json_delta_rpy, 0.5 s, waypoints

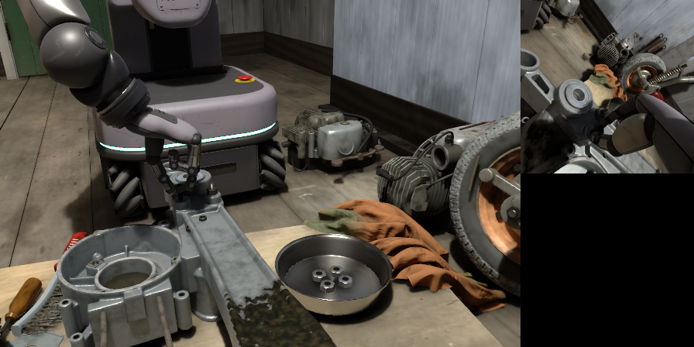R 536 -99 218, 0 0 -100, 5 100 0, 4, tips 14 28 104, 13 51 106, 5 37 54, -9 35 48. Camera 1096 -178 465, -87 30 -39, 34 94 -4

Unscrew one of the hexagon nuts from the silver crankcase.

{"arm": {"position": {"x": -1.2, "y": 0.0, "z": 0.0}, "rotation": {"roll": 0.1, "pitch": 0.4, "yaw": -71.7}, "grip": 0.11, "thumb": {"thumb_x": 0.5, "thumb_y": -3.0, "thumb_z": 0.0}, "index": {"index_x": 0.1, "index_y": 2.5, "index_z": -0.6}, "middle": {"middle_x": -0.1, "middle_y": 0.0, "middle_z": 0.3}, "ring": {"ring_x": 0.5, "ring_y": -0.4, "ring_z": 0.3}}}
